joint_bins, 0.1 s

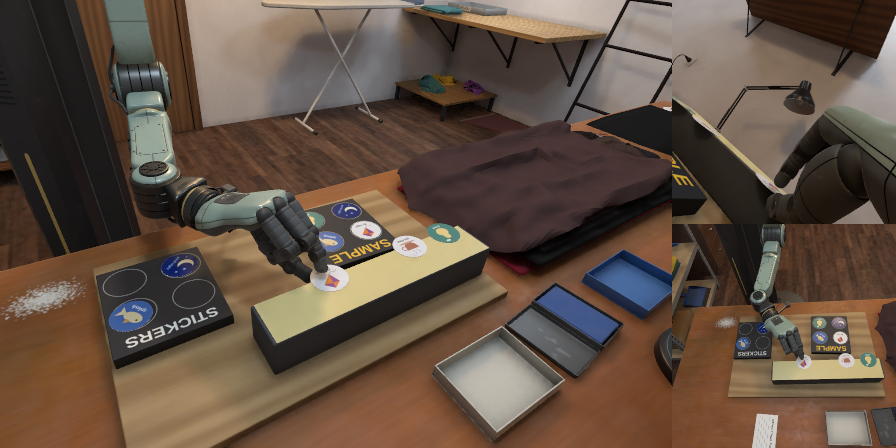R joints 70 -2 89 90 -40 -96, 436 -450 85, 66 -42 -63, 57 -27 77, 1, tips 19 41 148, 21 69 150, 8 53 90, -14 48 80. Torso joints 635. Base. Camera 430 -871 457, 7 81 -58, 100 -5 6

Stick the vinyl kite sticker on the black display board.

128 128 128 128 128 128 0 128 129 128 128 127 128 128 128 128 128 128 128 128 128 128 128
